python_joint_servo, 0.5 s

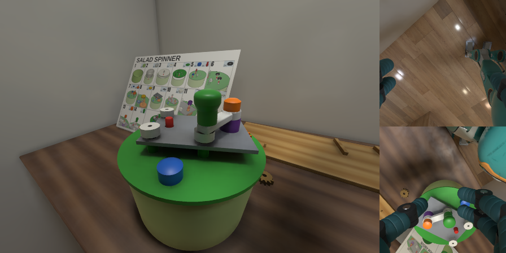R joints 108 60 -49 137 127 -98 8, 222 -113 282, -1 1 -100, -17 99 1, 34, tips 0 -26 145, 12 25 146, -12 25 146. L joints 90 128 -56 127 -56 101 -63, 233 419 302, 1 0 -100, -1 -100 0, 112, tips 0 65 146, 12 -64 147, -12 -64 147. Torso joints 478. Base. Head -18 24. Camera 196 -29 216, 87 -28 -41, -31 -95 0
right.servo_j([1.884, 1.048, -0.859, 2.390, 2.213, -1.703, 0.131])
right.gripper.move(0.034)
right.move_thumb(0.000, -0.026, 0.145)
right.move_index(0.012, 0.025, 0.146)
right.move_middle(-0.012, 0.025, 0.146)
left.servo_j([1.575, 2.228, -0.969, 2.210, -0.974, 1.761, -1.105])
left.gripper.move(0.112)
left.move_thumb(0.000, 0.065, 0.146)
left.move_index(0.012, -0.064, 0.147)
left.move_middle(-0.012, -0.064, 0.147)
torso.move(0.478)
base.move(0.000, 0.000, 0.000)
head.move(-0.316, 0.421)

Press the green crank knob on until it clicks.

finish()
